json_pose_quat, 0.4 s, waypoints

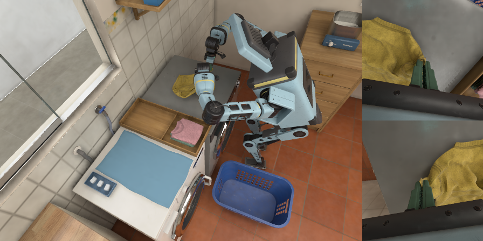R 482 -108 941, 2 2 -100, 0 100 2, 4. L 486 124 942, 3 -3 -100, 1 100 -3, 4. Base. Camera 244 1070 2023, 24 -53 -82, -95 -28 -10
{"right": {"position": [0.482, -0.108, 0.941], "rotation": [0.012, 0.000, 1.000, 0.011], "gripper": 0.004}, "left": {"position": [0.486, 0.124, 0.942], "rotation": [0.017, 0.002, 1.000, -0.015], "gripper": 0.004}, "base": [0.000, 0.000, 0.000]}

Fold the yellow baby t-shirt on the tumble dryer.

{"right": {"position": [0.498, -0.134, 0.991], "rotation": [0.077, -0.004, 0.995, 0.059], "gripper": 0.003}, "left": {"position": [0.502, 0.150, 0.992], "rotation": [0.081, 0.007, 0.995, -0.065], "gripper": 0.000}}
